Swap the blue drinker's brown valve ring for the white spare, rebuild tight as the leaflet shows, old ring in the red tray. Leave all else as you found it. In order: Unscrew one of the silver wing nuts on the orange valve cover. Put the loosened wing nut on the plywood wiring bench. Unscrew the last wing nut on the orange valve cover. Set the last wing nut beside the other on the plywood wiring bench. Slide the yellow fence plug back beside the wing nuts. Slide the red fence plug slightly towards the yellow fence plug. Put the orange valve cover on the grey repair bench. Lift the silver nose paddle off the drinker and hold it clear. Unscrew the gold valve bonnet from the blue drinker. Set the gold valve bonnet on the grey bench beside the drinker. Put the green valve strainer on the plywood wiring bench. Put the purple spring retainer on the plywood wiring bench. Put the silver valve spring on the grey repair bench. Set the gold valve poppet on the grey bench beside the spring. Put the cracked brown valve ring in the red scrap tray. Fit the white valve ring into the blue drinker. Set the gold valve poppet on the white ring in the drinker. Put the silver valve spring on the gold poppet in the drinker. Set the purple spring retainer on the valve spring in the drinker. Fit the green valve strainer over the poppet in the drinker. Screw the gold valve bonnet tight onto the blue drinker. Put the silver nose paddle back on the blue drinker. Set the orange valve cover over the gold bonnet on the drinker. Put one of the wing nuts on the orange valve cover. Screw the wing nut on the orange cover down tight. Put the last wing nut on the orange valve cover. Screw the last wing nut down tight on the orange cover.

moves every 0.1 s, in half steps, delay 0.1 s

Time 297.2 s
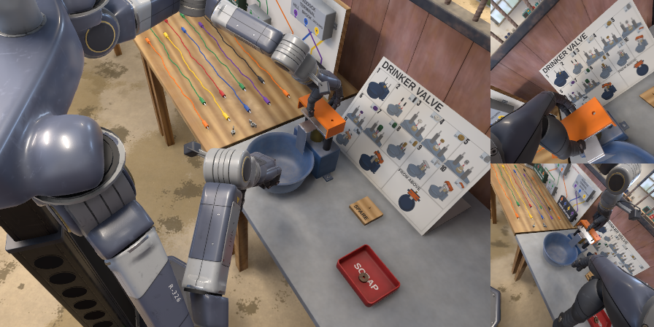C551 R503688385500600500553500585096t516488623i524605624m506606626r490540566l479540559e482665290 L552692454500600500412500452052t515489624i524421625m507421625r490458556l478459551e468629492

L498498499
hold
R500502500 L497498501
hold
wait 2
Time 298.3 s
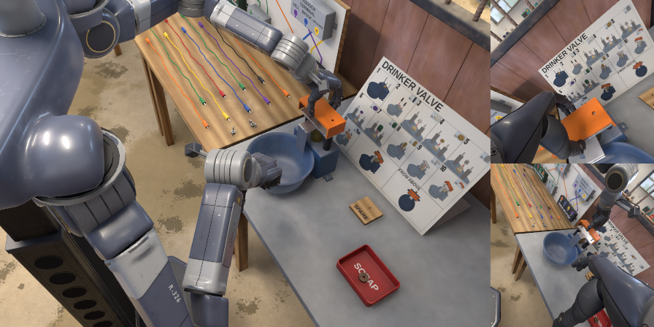C551 R504689385500600500553500585096t516488623i524605624m506606626r490540566l479540559e481665290 L552692454501600497412500453052t515489624i524421625m507421625r490458556l478459551e467630492

L498502499
L500502494
L500502496
L496502499
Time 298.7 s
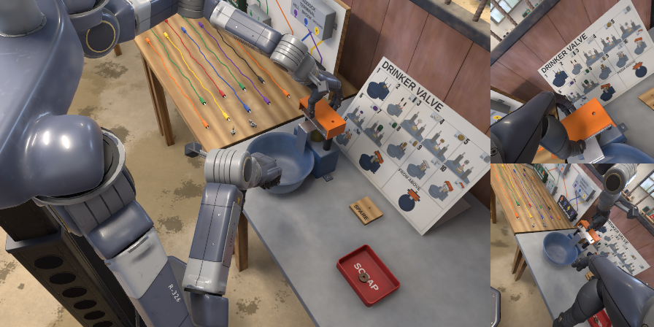C551 R504689385500600500553500585096t516488623i524605624m506606626r490540566l479540559e481665290 L553693454502600497412500453052t515489624i524421625m507421625r490458556l478459551e466631492

L496504500
L497506501
L499506504
L501504503
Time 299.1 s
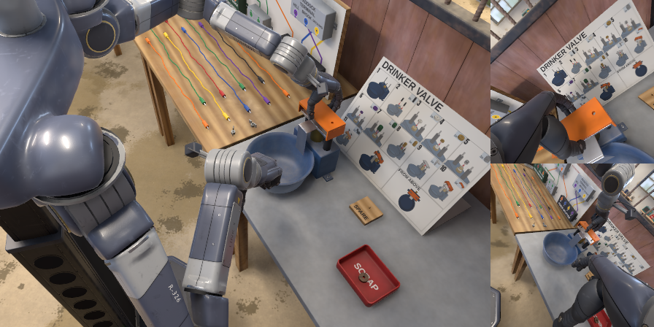C551 R504689385500600500553500585096t516488623i524605624m506606626r490540566l479540559e481665290 L552694454502600497412500453052t515489624i524421625m507421625r490458556l478459551e466631492

L499502502
L496500500
L492498499
hold
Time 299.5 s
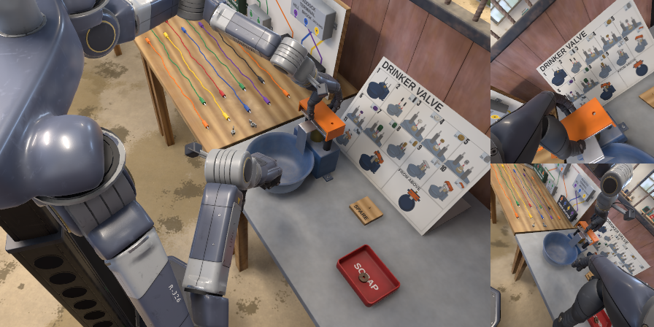C551 R504689385500600500553500585096t516488623i524605624m506606626r490540566l479540559e481665290 L552695455502600497412500453052t515489624i524421625m507421625r490458556l478459551e466632492

L495500496
L498500495
L500500496
L501500496
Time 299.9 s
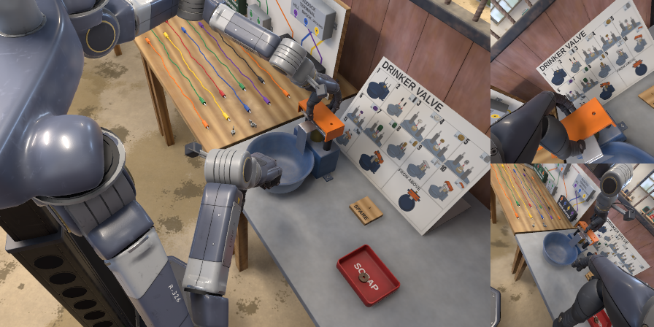C551 R504689385500600500553500585096t516488623i524605624m506606626r490540566l479540559e481665290 L552695454502600497412500453052t515489624i524421625m507421625r490458556l478459551e466632492

L502498501
L501498503
hold
L497500503
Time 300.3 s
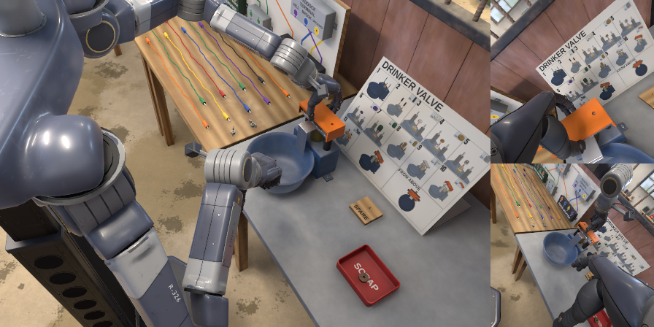C551 R504689385500600500553500585096t516488623i524605624m506606626r490540566l479540559e481665290 L553696454502600497412500453052t515489624i524422625m507422625r490458556l478459551e466632492

L495500502
L493500501
L494498498t503476497i500511499m499512498r500499500
L495498496
